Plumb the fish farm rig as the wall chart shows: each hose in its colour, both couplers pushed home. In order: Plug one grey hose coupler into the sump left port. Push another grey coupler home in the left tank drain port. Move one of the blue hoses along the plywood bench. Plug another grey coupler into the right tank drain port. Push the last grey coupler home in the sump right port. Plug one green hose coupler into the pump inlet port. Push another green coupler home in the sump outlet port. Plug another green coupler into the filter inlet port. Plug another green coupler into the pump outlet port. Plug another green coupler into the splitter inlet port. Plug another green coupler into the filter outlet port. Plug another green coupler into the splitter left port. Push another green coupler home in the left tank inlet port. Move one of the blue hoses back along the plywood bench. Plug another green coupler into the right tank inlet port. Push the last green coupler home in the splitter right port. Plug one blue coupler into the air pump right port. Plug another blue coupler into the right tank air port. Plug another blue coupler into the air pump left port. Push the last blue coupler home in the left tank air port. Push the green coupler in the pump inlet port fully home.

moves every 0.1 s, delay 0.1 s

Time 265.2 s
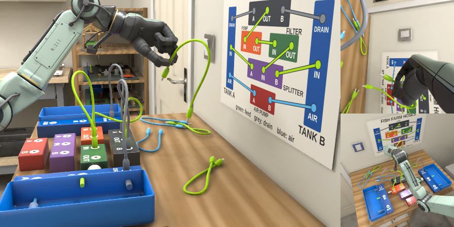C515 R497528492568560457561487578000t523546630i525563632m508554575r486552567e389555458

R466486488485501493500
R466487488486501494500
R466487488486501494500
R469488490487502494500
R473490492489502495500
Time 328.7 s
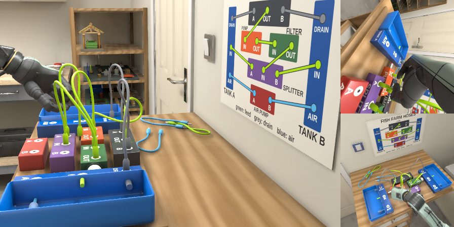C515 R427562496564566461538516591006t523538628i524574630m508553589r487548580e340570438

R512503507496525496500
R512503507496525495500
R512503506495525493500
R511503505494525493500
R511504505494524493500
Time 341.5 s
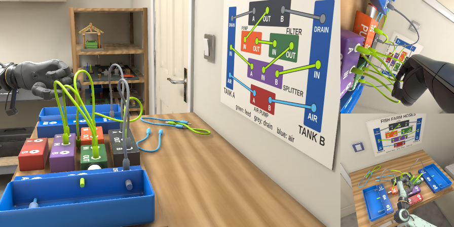C515 R433545474556514418582479553000t522545629i525566632m508553589r487548580e335571435

Rt501510494i502490494m500500499r500500498
Rt503520488i504482487m500500496r500500496
Rt504527482i505475481
Rm500500496r500500496
Rm500500496r500500497
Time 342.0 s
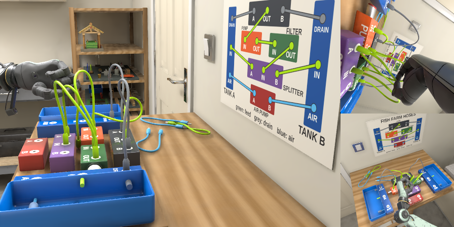C515 R433545474556514418582479553000t523546630i525564631m508553585r487548576e335571435

Ri505476482m500500496r500500497
Rm500500496r500501497
Rm500500496r500501497
R499499501498500500500m500500497r500501497
R498498503496500499500m500500497r500501497
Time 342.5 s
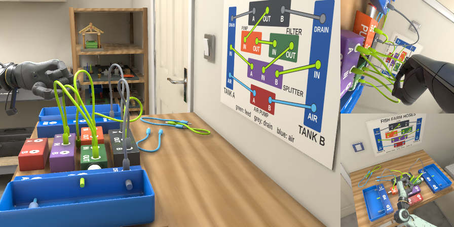C515 R433545474556513418582479553000t522547630i525565631m508553579r486549571e335571435

R496498505494499498500m500501497
R495497506493499498500r500501498
R496497505493499498500r500502499
R496498506493499498500
R496498506492499498500
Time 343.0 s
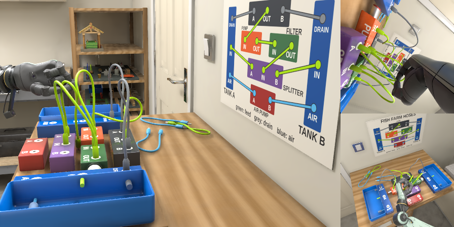C515 R431543477558501418581483556000t522547630i525565631m508554576r486551567e335571435

R495497505492499498500
R496498505492498498500
R497498506493498498500
R497499506493498498500
R498500506493498498500
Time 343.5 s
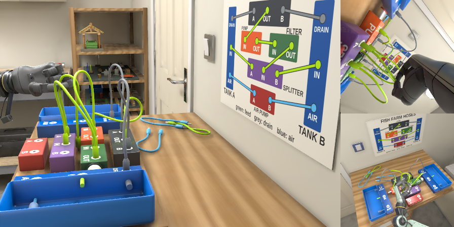C515 R429541480560487421578488561000t523547630i525565632m508554576r486552567e334571433

R498500506493497498500
R498500506493497498500
R498500507493497497500
R498500507493497497500
R498501506493497498500
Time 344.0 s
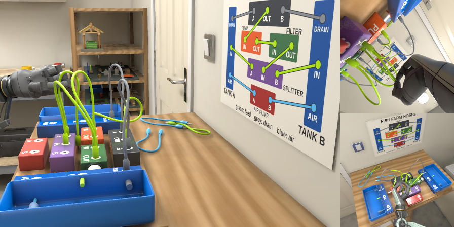C515 R428540484563474427575494566000t522547630i525565632m508554576r486552567e332571431

R498500506493497498500
R498500506493498498500
R499500507493498497500
R499500507493497497500
R498500506493497498500
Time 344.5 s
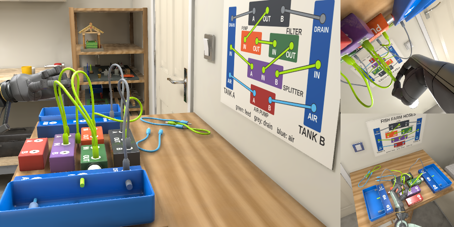C515 R427540488565461434571500570000t523547629i525565632m508554576r486552567e331571429

R498501506493497497500
R498501506493497497500
R498501506494497497500
R498502506494496497500
R499502506493496496500
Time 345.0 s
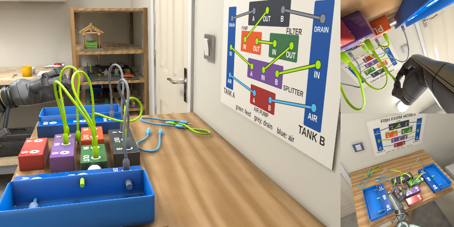C515 R426540492566450444567505574000t523547629i525565632m508554576r486552567e330571426

R499502506494497496500
R498503506494497497500
R498503506493497497500
R499502506493497496500
R499501506494496497500
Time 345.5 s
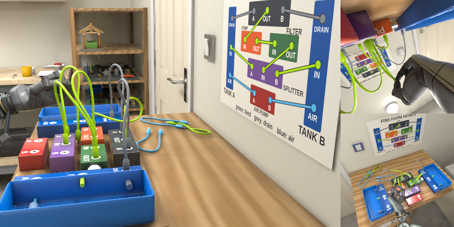C515 R425541496565439455563510577000t523547629i525565632m508554576r486552567e329571424

R498502506494496497500
R498502506494497496500
R499502506494497497500
R499501505494497498500
R499500503496498498500
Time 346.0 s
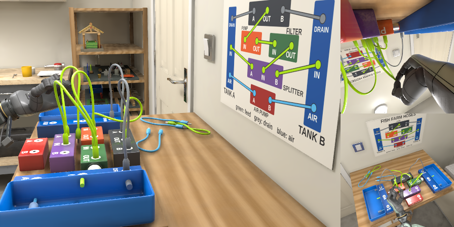C515 R425542500564431467559516580000t523547629i525565632m508554576r486552567e328571421

hold
hold
hold
hold
hold
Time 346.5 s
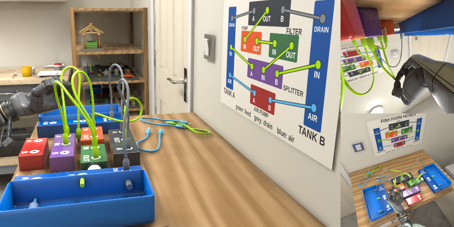C515 R424542501563429469558517580000t523547629i525565632m508554576r486552567e327571421

hold
hold
hold
hold
hold
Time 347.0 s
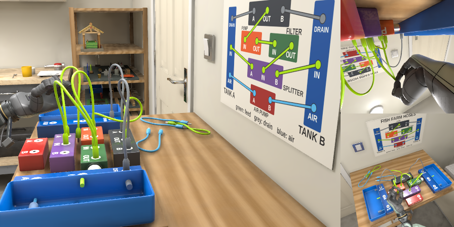C515 R424542501563429469558517580000t523547629i525565632m508554576r486552567e327571421

R498502507
R497505513
R497508515
R497509513
R497509511
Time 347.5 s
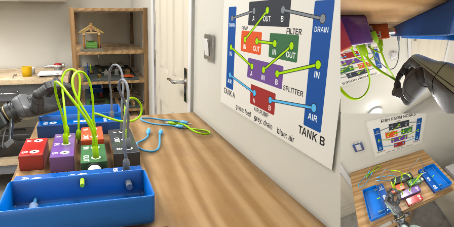C515 R423545507563429469558517580000t523547629i525565632m508554576r486552567e330571425

R498509508
hold
R500502502
hold
hold
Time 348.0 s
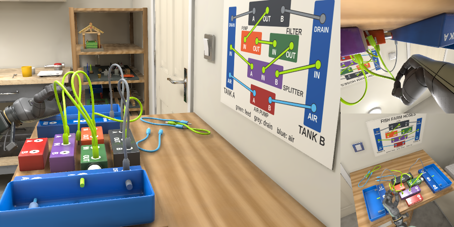C515 R423548509563429469558517580000t522547629i525565632m508554576r486552567e331571427

R500500500501500500500t504525483
Rt503518488i504483487m500499503r500499502
Rt501504496i501497495m500498508r500497507
Rt500493499i499508498m500499508r500499508
Rt500491500i499509499m500500506r500499507
Rt500491501i499509501r500499506
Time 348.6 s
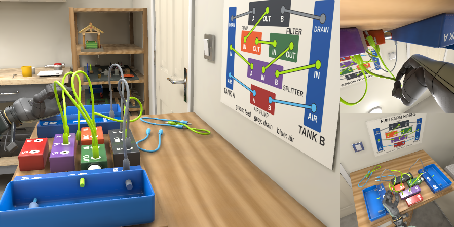C515 R423548509563429469558516580000t523543628i525569630m508552583r487550575e331571428

Rt500496501i500503501m500500503
Rt499500500m500500503
R499500500t500501500i500499500m500500504
R496500503
R492501506
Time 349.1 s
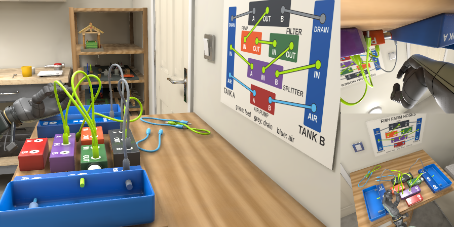C515 R422548509563429469558516580006t522538629i524575631m508552589r487549580e331571428

R489501508
R489501509
R493500505
hold
hold
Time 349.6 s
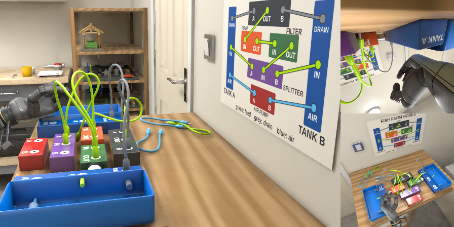C515 R418548513563429469558516580006t522538629i524575631m508552589r487549580e331571429

hold
R504502499504502504500
R508503498508504508500
R511504497512507511500
R513505496516509513500
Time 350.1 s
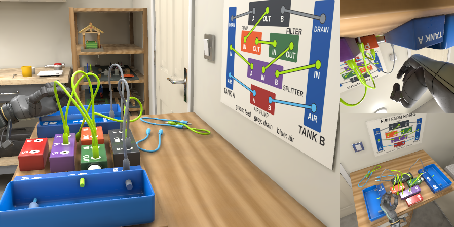C515 R420549511567437460560514579006t522538629i524575631m508552589r487549580e332571431

R514506497518510514500
R513508498519511514500
R512508498519512514500
R512508498519512513500
R512508498520512513500
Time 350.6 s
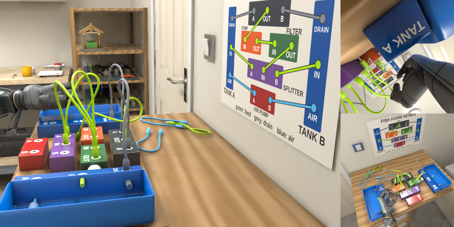C515 R428556508566478428575505566006t522538629i524575631m508552589r487549580e338568450

R512508498520513513500
R512507498520513513500
R512507497520512513500
R511507496520512512500
R511506495519512512500
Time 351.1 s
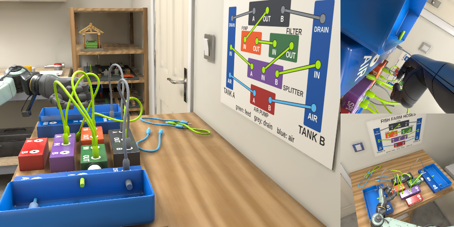C515 R434562506546523414588503547006t522538629i524575631m508552589r487549580e347562463

R509504495517511511500
R507504494514509509500
R505506492509505505500
R504507490
R502505492
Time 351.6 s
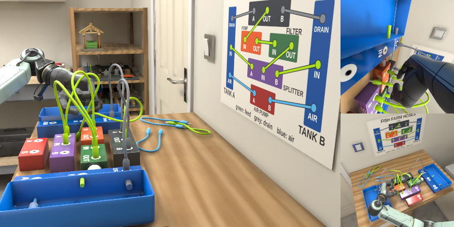C515 R437567502530546416593506536006t522538629i524575631m508552589r487549580e352560466

R501502497
hold
hold
R501505495500501500500i500499500
R502509490
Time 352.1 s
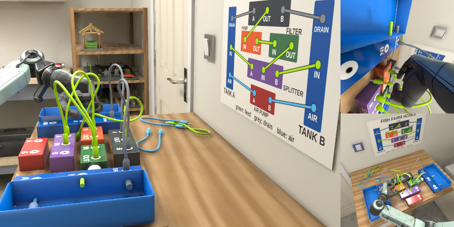C515 R437568501530546416593505536006t522538629i524574631m508552589r487549580e352561465

R503509488
R504508488
R504508487
R504508487
R503507488
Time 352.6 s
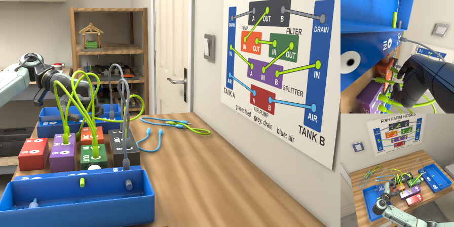C515 R439569497531547417593504537005t522538629i524573629m508552589r487549580e351562461

hold
R503506490i499501503
hold
Ri499502504
hold
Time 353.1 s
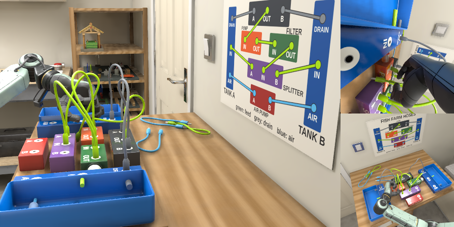C515 R439569497531547417593504537005t522538629i524573629m508552589r487549580e351562461

R501506491i499502504
R501503492
R502500493499502501500
R502499492501501499500
R502499492502501498500
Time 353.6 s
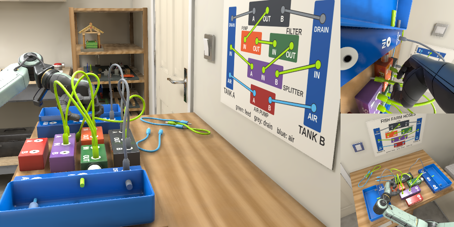C515 R439568497532548418593502538005t522538629i524574631m508552589r487549580e351563460

R502498492502501497500
R502498492502500496500
R502498492502500496500
R502498492502500496500
R504500492502500497500i499502501
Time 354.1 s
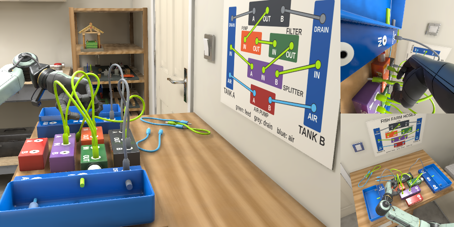C515 R439567496537549421592494540006t522538629i524574632m508552589r487549580e349564457

R505503491
R505505490
R504505491i500501500
R503504494i500500499
hold
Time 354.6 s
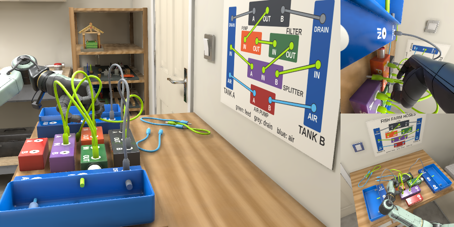C515 R441568492538550422592492539006t522538629i523576632m508552590r487549580e348565454

hold
Ri500499499
Rt500501500i500497499
Rt500505500i501494500
hold
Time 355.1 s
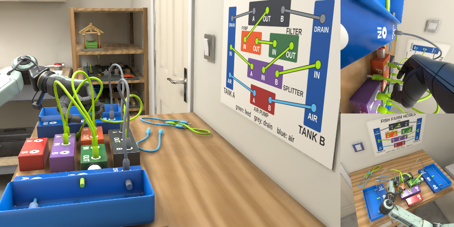C515 R441568492538550422592492539004t522539629i524573631m508552590r487549580e348565455

Ri501495500
Rt500503500i501494500
Rt500503500i501494500
Rt500503500i501494499
Rt500504500i501494499
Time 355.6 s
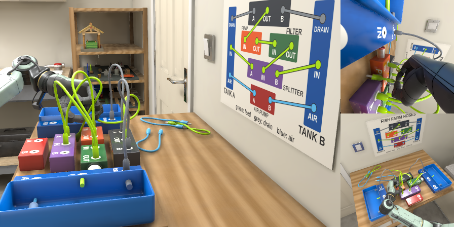C515 R441568492538550422592492539000t522545629i525566632m508552590r487549580e348565454

Rt500505500i500499499
Rt500505499
Rt500505497i501492496m500500499r500500499
Rt502513491i503482490m500500497r500500497
Rt504521485i506475483m500500496r500500496
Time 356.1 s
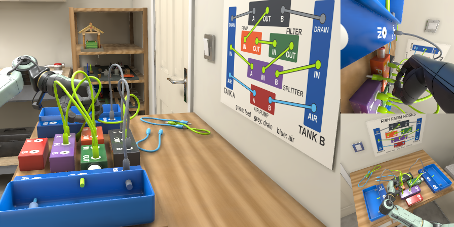C515 R441568492538550422592492539000t523547629i525565631m508552588r487549578e348565454

Rt503524483i505475482m500500496r500500496
Rm500500496r500500497
Ri505478484m500500496r500500497
Rm500500496r500501497
Rm500500496r500501497
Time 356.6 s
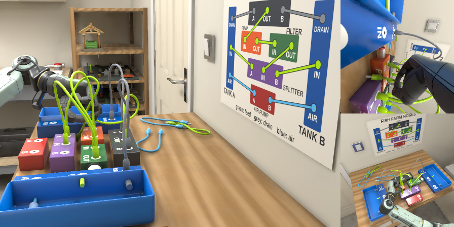C515 R441568492538550422592492539000t523547629i525563630m508553581r487549573e348565454

Rm500500496r500501497
R499500499m500500497r500501497
R497494502m500501497r500501497
R494487506r500501498
R492481509r500501499
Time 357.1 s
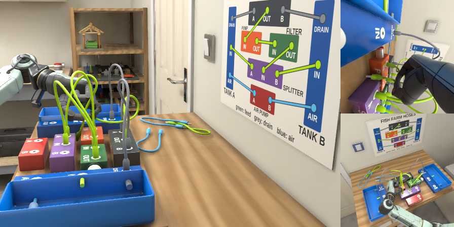C515 R440565493537550422592492539000t523547629i525563630m508554576r486551568e349565456

R492476511
R492473512499499499500
R491473515498496497500
R491482524494489494500t503524484
R491492532490483490500i505476482
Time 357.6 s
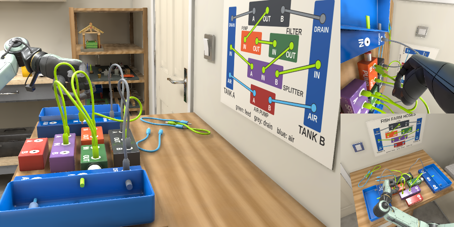C515 R436552502547544423587490547000t522547629i525564632m508554576r486551568e348563461

R491497537489480488500t505525483i506476482
R492498540489479488500
R493500537489480489500
R494501532490481490500
R496503520492485492500
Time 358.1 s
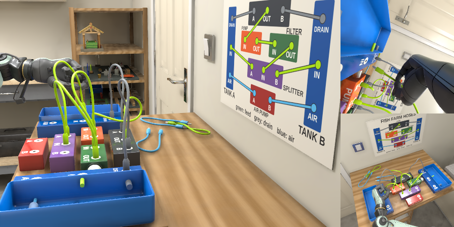C515 R433550522576519438564487575000t522547629i525564632m508554576r486551568e342565457

R498504508495491495500
R499503502498495498500
R500501500499498499500
hold
hold
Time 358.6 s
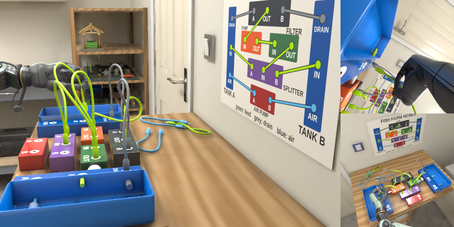C515 R432551526584510447554488583000t522547629i525564632m508554576r486551568e339567452

R500500500
hold
R500500501498499502500
R500501502496499504500
R500501502494499506500
R500502502493499507500
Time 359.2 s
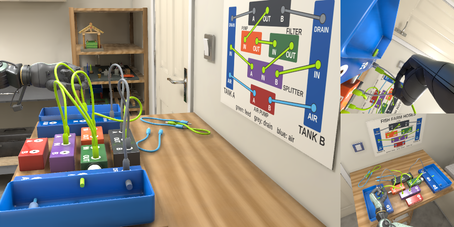C515 R432551526584511447553494584000t522547629i525564632m508554576r486551568e340567453

R500501501494499506500
R500500501496499505500
hold
hold
hold
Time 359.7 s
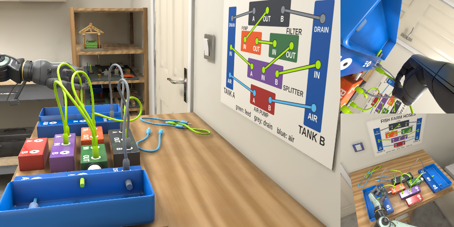C515 R432551527584514448552506585000t522547629i525564632m508554576r486551568e341566455

R501504499499500501500
R502508499498500503500
R501509499
R500507500
R500507500
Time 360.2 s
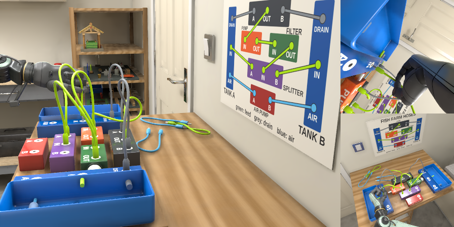C515 R433555527584515448552508585000t522547629i525564632m508554576r486551568e341566455

R500508500
hold
hold
hold
hold
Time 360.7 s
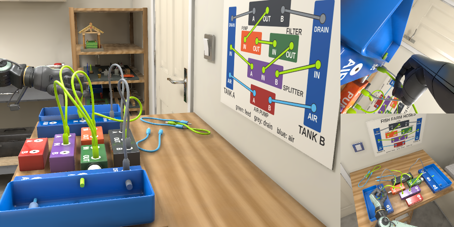C515 R433557527584515448552508585000t522547629i525564632m508554576r486551568e341566454

R500500500
hold
hold
R500496500
R500492500
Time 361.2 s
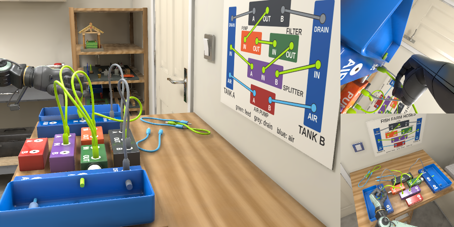C515 R433557527584515448552508585000t522547629i525564632m508554576r486551568e341566454

R500491500
R500492499
R500495499
hold
hold
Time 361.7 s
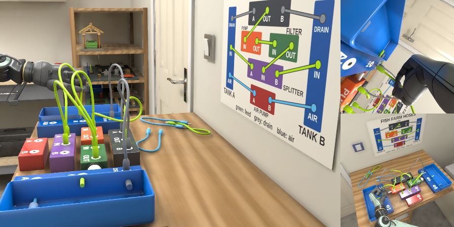C515 R433553526584515448552508585000t522547629i525564632m508554576r486551568e341566455

hold
hold
R500500501499500499500
R500500501497500497500
R500501501497500496500
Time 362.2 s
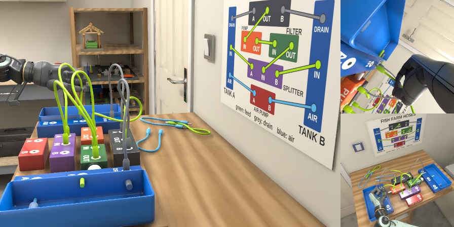C515 R433553527584513447552509585000t522547629i525564632m508554576r486551568e341566455

R500501501497500496500
R500500501497500497500
R500500500498500497500
R500500500
hold
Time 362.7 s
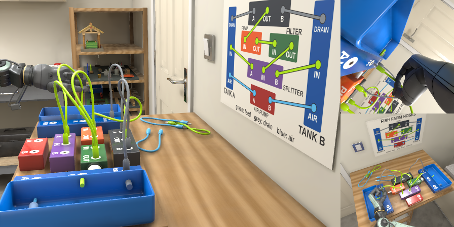C515 R433553527585505447553509585000t522547629i525564632m508554576r486551568e340566455

hold
R499502500499500499500
R499504500
R499505499
R500505500
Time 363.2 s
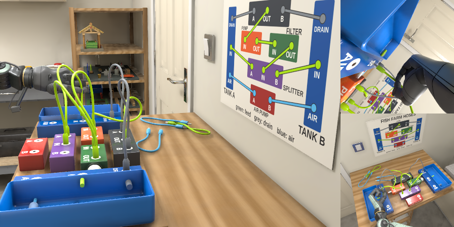C515 R432554527585504447553509584000t522547629i525564632m508554576r486551568e340567454

R500506500
R500506500
R500505500
hold
R500501500499500500500
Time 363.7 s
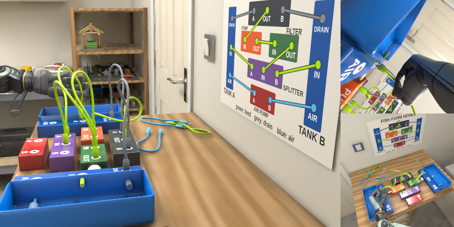C515 R432557527585504447553509584000t522547629i525564632m508554576r486551568e340567454

hold
hold
R500496500
R500493500
R500492500
